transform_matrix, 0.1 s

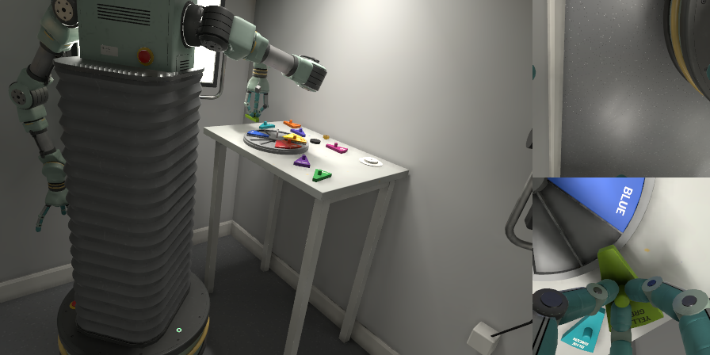R 448 -280 943, 0 0 -100, 34 94 0, 8, tips 0 -11 146, 10 6 146, -11 6 146. L 106 388 455, 0 0 -100, 0 -100 0, 142, tips 0 82 147, 71 -41 147, -71 -41 147. Base. Camera -1027 -555 1288, 92 12 -38, 18 -97 13
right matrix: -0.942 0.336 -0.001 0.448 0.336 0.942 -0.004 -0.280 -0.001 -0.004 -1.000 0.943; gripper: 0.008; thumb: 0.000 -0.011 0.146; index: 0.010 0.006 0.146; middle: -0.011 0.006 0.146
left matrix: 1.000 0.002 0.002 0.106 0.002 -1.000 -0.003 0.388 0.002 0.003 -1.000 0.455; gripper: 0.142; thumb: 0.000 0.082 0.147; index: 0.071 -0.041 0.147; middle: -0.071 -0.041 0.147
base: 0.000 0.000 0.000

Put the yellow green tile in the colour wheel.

right matrix: -0.770 0.638 -0.003 0.439 0.638 0.770 -0.004 -0.345 0.000 -0.005 -1.000 0.943; gripper: 0.000; thumb: 0.000 -0.003 0.142; index: -0.001 -0.001 0.140; middle: 0.000 0.000 0.140
left matrix: 1.000 0.002 0.002 0.106 0.002 -1.000 -0.002 0.388 0.002 0.002 -1.000 0.456
